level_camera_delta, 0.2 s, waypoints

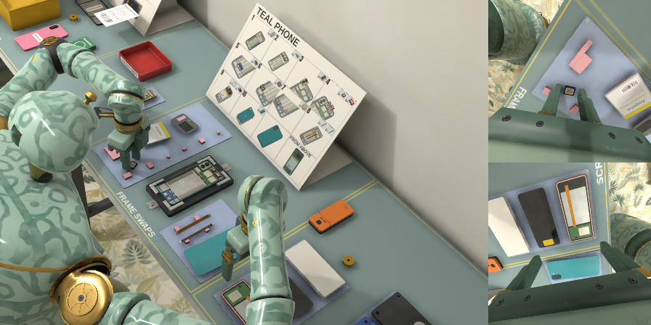R 118 1044 683, 0 100 0, -79 0 -61, 110. L -170 1123 1010, 1 100 -1, 45 0 90, 32. Base. Camera 1145, 7 74 67, 99 -10 0

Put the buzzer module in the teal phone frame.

R499500500500500499500 L500504500500502501500 B500500500
